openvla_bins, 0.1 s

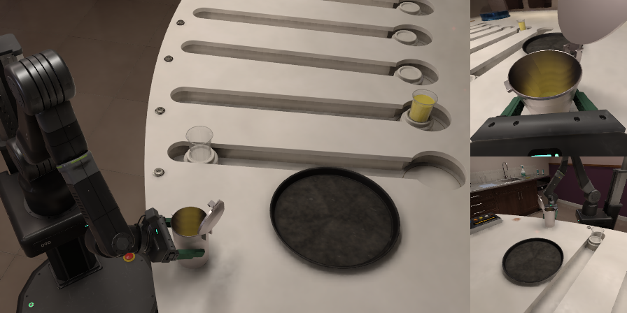R -106 202 1269, 82 8 57, 39 65 -65, 86. Camera 1114, 0 -71 -70

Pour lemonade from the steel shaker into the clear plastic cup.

128 128 128 128 128 128 176
